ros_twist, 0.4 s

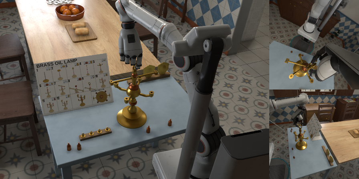R 551 186 1131, 28 -9 -96, -96 6 -29, 8, tips 20 44 177, 29 90 178, 8 57 91, -14 54 84, -31 54 78. Camera -686 578 1975, 75 -24 -62, -27 -96 5

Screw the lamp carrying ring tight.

twist: {linear: {x: -0.007, y: -0.001, z: 0.088}, angular: {x: 0.02, y: -0.29, z: 0.64}}
gripper: {position: 0.023}
thumb: {thumb_x: 0.003, thumb_y: -0.026, thumb_z: 0.000}
index: {index_x: -0.015, index_y: 0.023, index_z: 0.000}
middle: {middle_x: 0.004, middle_y: 0.004, middle_z: 0.024}
ring: {ring_x: 0.000, ring_y: 0.003, ring_z: 0.017}
little: {little_x: -0.001, little_y: 0.001, little_z: 0.010}
